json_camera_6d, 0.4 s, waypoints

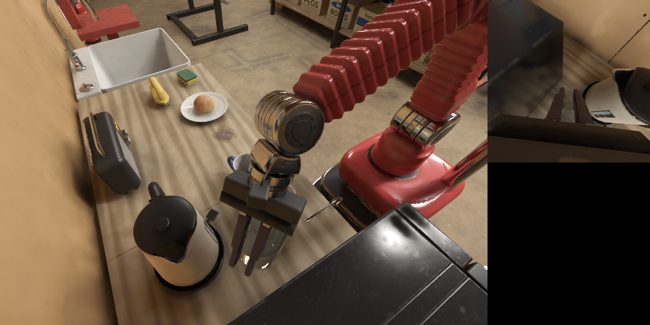R -2 187 420, -23 89 39, -87 -36 32, 22. Camera 618, -4 -61 -79
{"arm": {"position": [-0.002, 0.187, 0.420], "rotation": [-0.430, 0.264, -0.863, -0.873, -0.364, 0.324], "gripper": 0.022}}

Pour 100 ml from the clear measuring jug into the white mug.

{"arm": {"position": [0.001, 0.175, 0.426], "rotation": [-0.390, 0.135, -0.911, -0.874, -0.366, 0.320], "gripper": 0.001}}
